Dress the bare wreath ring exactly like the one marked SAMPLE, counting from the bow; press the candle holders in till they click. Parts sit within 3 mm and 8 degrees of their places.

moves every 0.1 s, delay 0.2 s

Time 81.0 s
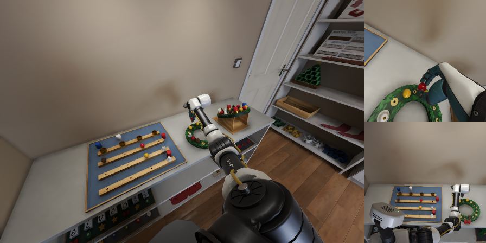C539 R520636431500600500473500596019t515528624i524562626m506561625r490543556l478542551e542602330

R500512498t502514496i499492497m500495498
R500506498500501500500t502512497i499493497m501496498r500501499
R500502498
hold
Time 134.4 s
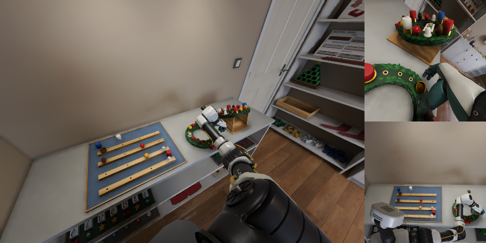C539 R563649412500600500591500540060t515509624i524584626m506583625r490542561l478540555e556608321

R463476483500487500500
R451485479500483500500r500500502l501500502
R447494477500481500500
R445498477499480500500
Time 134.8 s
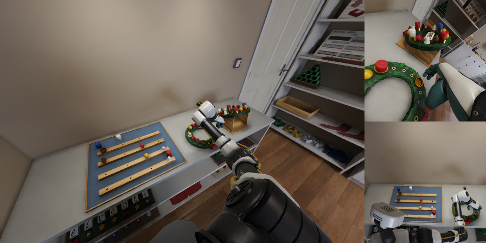C539 R553639408500600500586500552059t515510624i524584625m506584625r490542564l478540558e560607321

R446499477499481500500r500499501l500500501
R447498478500481501500
R446499477500481501500
R447499478500481500500r500500501
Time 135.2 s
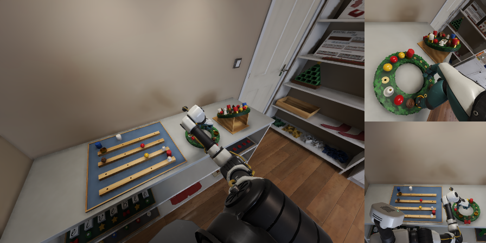C539 R531638399501600500569500572059t515510624i524584625m506584625r490541565l478539559e555615315

R446499477500481500500
R446498477500481500500
R447498477500481501500
R447498478500481501500
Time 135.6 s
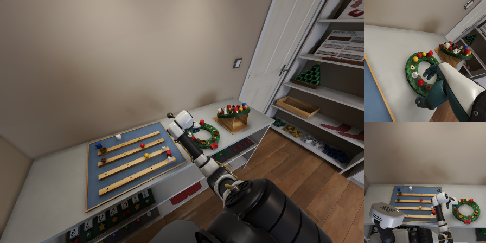C539 R510638390500600500548500588059t515510624i524584625m506584625r490541566l478540559e541624309

R447499478500481500500
R448499478500481500500
R451501479500482500500
R458503482500485501500
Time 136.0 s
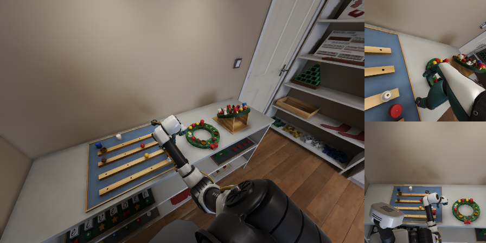C539 R489638381500600500523500597059t515510624i524584625m506584625r490541566l478540559e524630300

R467507485500488500500
R480510490500493500500
R490511494500497500500
R497508497500499501500
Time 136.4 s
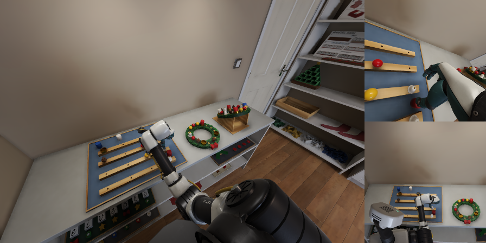C539 R474640375501600500503500600059t515510624i524584625m506584625r490541566l478540559e511631292

R499503498
hold
hold
R499506499t500506500i500493500m500494500
